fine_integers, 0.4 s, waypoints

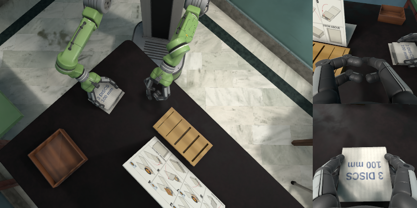R 599 -160 879, 25 57 -78, 92 -40 0, 97, tips 19 -57 149, 18 56 149, -18 66 148, -18 -69 146. L 594 62 982, 71 -30 -64, -39 -92 0, 0, tips 0 0 147, 18 -11 108, -18 -11 108, -18 11 108. Base. Camera 810 119 1951, -19 -3 -98, -18 98 1
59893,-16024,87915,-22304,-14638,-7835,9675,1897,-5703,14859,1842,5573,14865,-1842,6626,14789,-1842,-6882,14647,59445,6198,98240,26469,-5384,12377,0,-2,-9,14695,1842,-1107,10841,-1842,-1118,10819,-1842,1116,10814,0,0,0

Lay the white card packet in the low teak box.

59843,-16080,92340,-23244,-13604,-8033,7911,1813,-5596,14943,1842,4664,14959,-1842,5190,15090,-1842,-5004,15044,59445,6201,98253,26469,-5385,12378,0,46,19,14693,1842,-1097,10848,-1842,-1162,10884,-1842,1117,10858,14,5,0
